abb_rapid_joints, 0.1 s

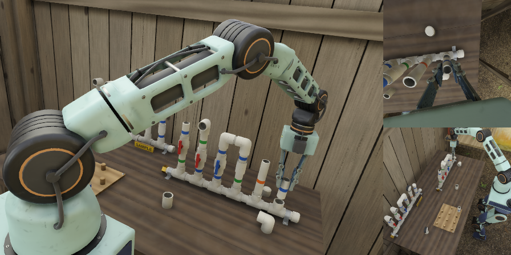R joints 35 57 10 59 -10 65 -34, 587 -333 139, -1 -1 -100, 14 -99 1, 25. Torso joints 394. Base. Camera -177 -302 564, 85 36 -37, 43 -89 12
MoveAbsJ [35.3,56.8,9.8,59.2,-9.9,64.9,-33.9], vmax, fine, tool0;
g_MoveTo 24.9;
Set_torso [394.0];
Set_base [0.0,0.0,0.0];

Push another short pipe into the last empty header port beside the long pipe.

MoveAbsJ [35.1,57.6,9.8,58.6,-10.0,64.6,-33.8], vmax, fine, tool0;
g_MoveTo 13.7;
